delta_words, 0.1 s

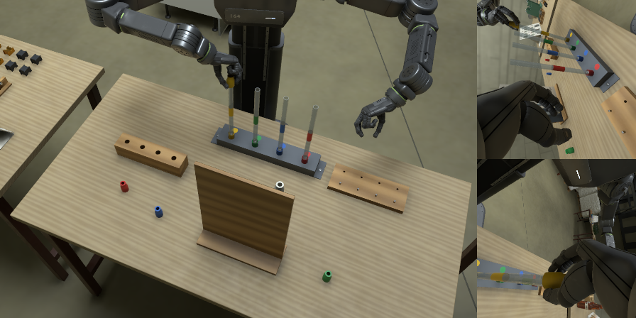R -22 982 975, 28 88 -38, 80 0 60, 21, tips 10 19 104, 20 52 105, 6 52 104, -8 36 47, -18 35 43. L 388 1055 835, -7 84 -54, 99 0 -13, 28, tips 13 -19 105, 20 -60 105, 5 -60 106, -8 -34 56, -18 -33 50. Base. Camera 1287, 0 82 57, 100 0 0

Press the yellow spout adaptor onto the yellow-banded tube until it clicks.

R left 1 up 22 tipaway 0 open 18t502491500i500514500m500513501r500498503l500500502 L away 1 close 1t500500500i500500500r500500500l500501499 B500500500
